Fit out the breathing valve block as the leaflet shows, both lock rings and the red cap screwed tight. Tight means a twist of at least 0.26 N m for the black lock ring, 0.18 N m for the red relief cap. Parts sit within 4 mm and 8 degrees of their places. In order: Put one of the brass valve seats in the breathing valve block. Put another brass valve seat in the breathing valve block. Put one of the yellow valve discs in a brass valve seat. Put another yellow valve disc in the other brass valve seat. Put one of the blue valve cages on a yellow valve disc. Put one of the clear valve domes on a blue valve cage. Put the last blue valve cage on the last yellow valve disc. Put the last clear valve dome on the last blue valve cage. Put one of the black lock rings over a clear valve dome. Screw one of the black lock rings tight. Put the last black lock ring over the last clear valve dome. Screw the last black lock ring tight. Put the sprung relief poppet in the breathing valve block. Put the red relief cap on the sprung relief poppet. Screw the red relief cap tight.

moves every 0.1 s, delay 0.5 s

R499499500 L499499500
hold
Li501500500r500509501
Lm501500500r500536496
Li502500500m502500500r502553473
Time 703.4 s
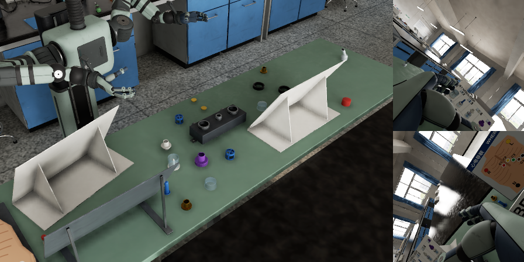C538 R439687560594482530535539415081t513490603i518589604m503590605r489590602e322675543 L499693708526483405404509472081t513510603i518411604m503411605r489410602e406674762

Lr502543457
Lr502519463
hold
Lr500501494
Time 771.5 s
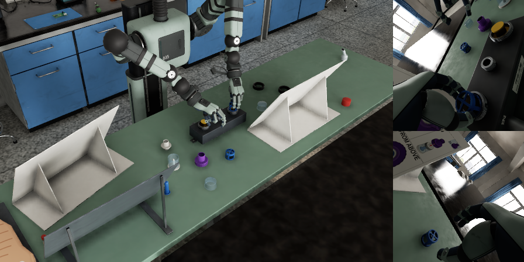C538 R519738562529594484583467455051t512508605i520571605m505571605r492534555e428658577 L541751613500600500476500597031t512483604i520438605m505439605r491464547e540642674

R513504491502500504500 L500502501
R523507484504500508500 L500503501
R529507479506501512500 L500503501
R528510481507501513500 L500503501t501495500i499503500m500502500
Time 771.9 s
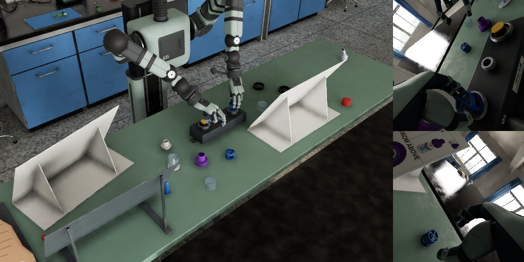C538 R519738562529594484583467455051t512508605i520571605m505571605r492534555e428658577 L541751613500600500476500597031t512483604i520438605m505439605r491464547e539642674

R521517486507501513500 Lt500501500i500501500m500501500
R512521492506501511500 L500500501i500499500m500499500
R505522496504500507500
R501516499502500503500 L499497501t500501500i500499500m500498500
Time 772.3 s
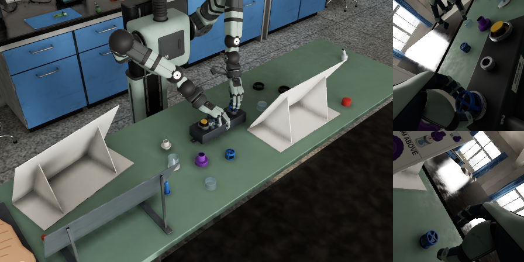C538 R525740558523597487585474454051t512508605i520571605m505571605r492534555e435659578 L541751613500600500476500597031t512482604i520438605m505439605r491464547e540642674

R500506501 L499490501i500499500
R499500501 L503486503499499500500t500505500i500495500m500495500
L511487506497498500500t500507500i500493500m500493500r500501504
L521492509494497498500t501503500i500497500m500498500
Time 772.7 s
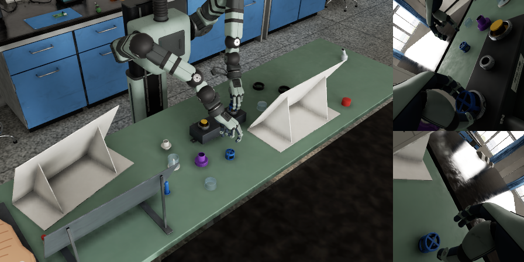C538 R534748551503600498587496451051t512508605i520571605m505571605r492534555e451664580 L541752613500600500476500597034t512484604i520437605m505439605r491464547e540643673

L529499511490495497500t501503500i500497500m500497500r500501504
L534503513487493496500t500506500i500494500m500494500r500501504
L537505515488491496500t500507500m500493500r500501504
L538505517491489497500r500501504
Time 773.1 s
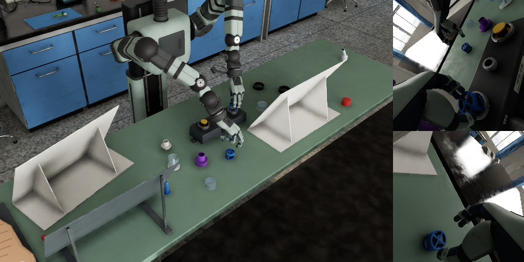C538 R534752551500600500587500451051t512508605i520571605m505571605r492534555e454667580 L542749613500600499476501597038t512486604i520435605m505436605r491464547e539641676

L539505520496486498500
L536505525499485499500
L532504530499486500500
L523506529498489499500
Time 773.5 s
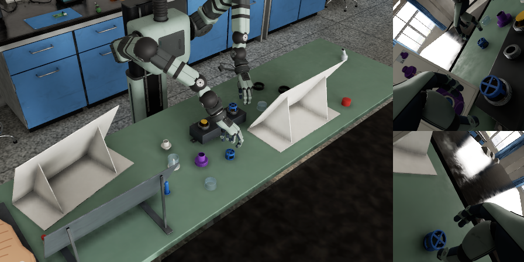C538 R534752551501600500587500451051t512508605i520571605m505571605r492534555e454667580 L556748618506598483468518593053t512493604i520427605m505428605r491466553e552645687

L513510522499492499500
L505510513
L500505505500499499500
hold
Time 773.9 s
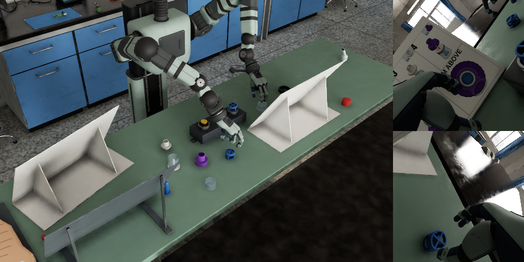C538 R534752551501600500587499451051t512508605i520571605m505571605r492534555e454667580 L571750626512597479452524585059t512496604i520425605m505425605r491466556e557648693

hold
hold
L499499500
hold
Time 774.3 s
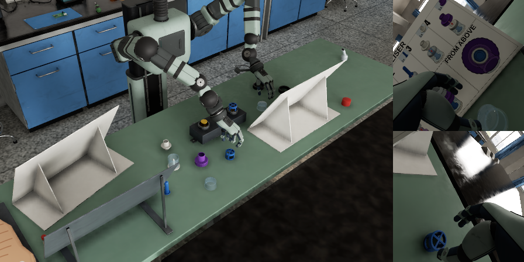C538 R535752551501600500587499451051t512508605i520571605m505571605r492534555e454667580 L579754635515597479442525578059t512496604i520425605m505425605r491466556e561651699

R498499499 L498500499
hold
hold
hold
R499506500500500501500 L498506502
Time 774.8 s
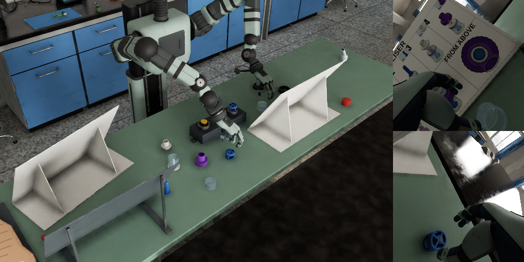C538 R534752551501600500587499451051t512508605i520571605m505571605r492534555e454667580 L579754636516597479442526577059t512496604i520425605m505425605r491466556e561652699

R499513499 L496514503
R500517499 L496519503
R500518499i500498500m500498500 L497520503t500497500i500502500m500502500
R499517500t500504500i500495500m500495500 L497518502t500494500i500506500m500505500
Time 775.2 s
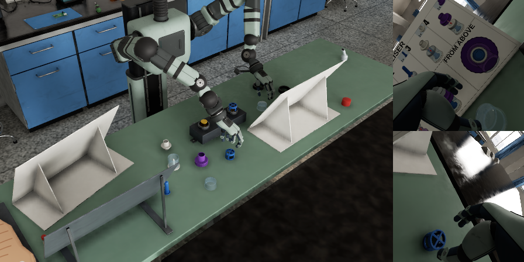C538 R534752551501600500587499451051t512508605i520571605m505571605r492534555e454667580 L578755635516597479442526577059t512496604i520425605m505425605r491466556e561652698

R499514501t500507500i500492500m500492500 L498515501t500491500i500509500m500508500
R498510501t500510500i500490500m500490500 L499511501t500489500i500510500m500510500e508514498
R498507500t500510500i500490500e501509497 L499507501t500499500i500501500m500502500e505510499
Rt500506500i500495500m500495500e500508498 L499504501t500496500i499502500m500501500r500500499e503505498
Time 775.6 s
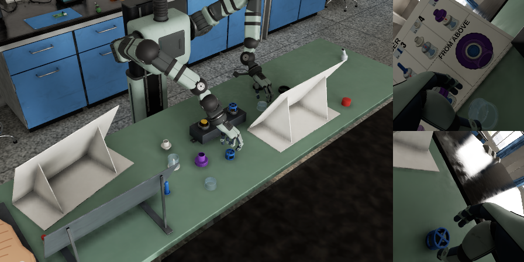C538 R534757550500600500587500451051t512508605i520571605m505571605r492534555e455670579 L577760636515597479442526578059t512496604i520425605m505425605r491466556e564657697

Rt500502499i500499499m500499499 Lt501490499i499505500m500503499r500500497e501503498
Rt501508498i499497499m500496499r500500499 L499500500t501486498i499507499m500505498
R499501501t501513497i499494499m500494498r500500497 Li499507499m500505499r500500498
Rt501515497m500493498 Lt501486498i499510499m500507499r500500498
